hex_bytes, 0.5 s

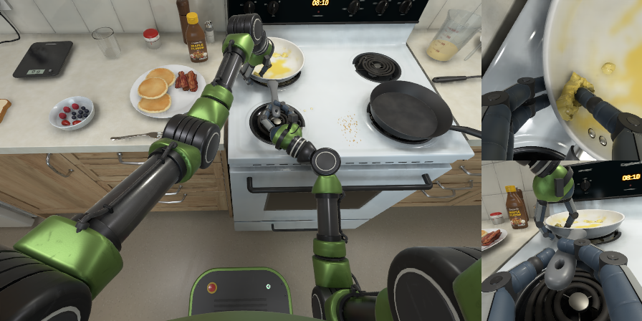R 105 536 511, -21 2 98, 98 0 21, 10, tips 0 -15 144, 12 4 145, -12 20 146. L 49 572 691, -10 98 19, 85 -1 52, 25, tips 0 23 146, 12 -19 147, -12 -18 146. Camera 609, 0 86 51, 100 0 0

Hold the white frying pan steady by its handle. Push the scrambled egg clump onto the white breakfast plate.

8007FC801801800800FFF8008008008008008008008008007EF78675270180F7C7BC6800800800800800800800800800
